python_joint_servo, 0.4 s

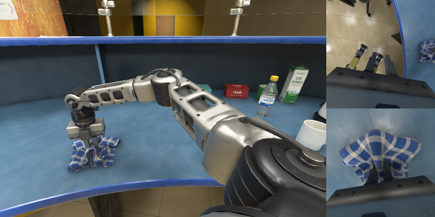R joints 96 37 -108 69 -81 78 -110, 555 -265 18, 2 -1 -100, -64 -77 0, 14. L joints 113 18 -94 88 -68 94 -89, 428 30 189, 0 0 -100, 35 -94 0, 24. Torso joints 256. Camera 91 -74 408, 52 -72 -46, -81 -58 0
right.servo_j([1.670, 0.651, -1.877, 1.200, -1.419, 1.364, -1.919])
right.gripper.move(0.014)
left.servo_j([1.966, 0.310, -1.635, 1.541, -1.195, 1.640, -1.556])
left.gripper.move(0.024)
torso.move(0.256)

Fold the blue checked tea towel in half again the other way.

right.servo_j([1.748, 0.695, -1.896, 1.258, -1.357, 1.359, -1.928])
right.gripper.move(0.008)
left.servo_j([1.971, 0.308, -1.632, 1.536, -1.191, 1.646, -1.558])
torso.move(0.252)
